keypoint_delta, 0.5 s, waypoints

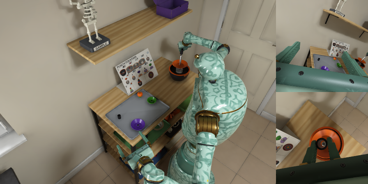R 362 973 1540, -8 86 50, 99 0 15, 27. L -73 790 486, -49 7 87, 86 -16 49, 110. Base. Camera 1289, -3 70 72, 100 4 0

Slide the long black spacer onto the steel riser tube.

R500512499504500500495500499 L500500500500500500500500500 B500500500
